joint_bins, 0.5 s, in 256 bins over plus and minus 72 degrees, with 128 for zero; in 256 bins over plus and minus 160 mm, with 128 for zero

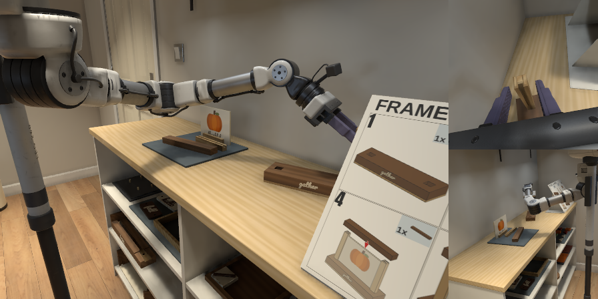R joints -57 75 79 104 96 50 7, 856 -79 152, 53 -61 -58, -75 -66 0, 42. Torso joints 667. Base. Camera 395 -586 327, 27 91 -32, 96 -28 0

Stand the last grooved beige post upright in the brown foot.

121 141 125 131 115 149 132 71 128 128 128 128
